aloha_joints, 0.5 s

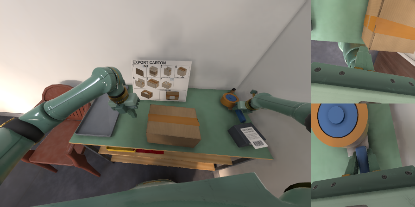R joints 64 60 -99 43 124 -34 -5, 503 -639 36, 42 -11 -90, -24 -97 0, 22. L joints 64 28 -63 109 114 -118 100, 410 58 224, -5 -25 -97, -22 -94 26, 0. Torso joints 380. Base. Head -7 50. Camera 129 -10 632, 64 -8 -77, -12 -99 0
[1.117, 0.483, -1.092, 1.911, 1.996, -2.063, 1.738, 0.00, 1.118, 1.054, -1.726, 0.742, 2.158, -0.596, -0.086, 0.20, 0.380, 0.000, 0.000, 0.000, -0.121, 0.872]

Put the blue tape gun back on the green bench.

[1.116, 0.483, -1.092, 1.910, 1.995, -2.063, 1.737, 0.00, 1.000, 0.958, -1.543, 0.473, 2.349, -0.681, -0.402, 0.00, 0.380, 0.000, 0.000, 0.000, -0.118, 0.872]
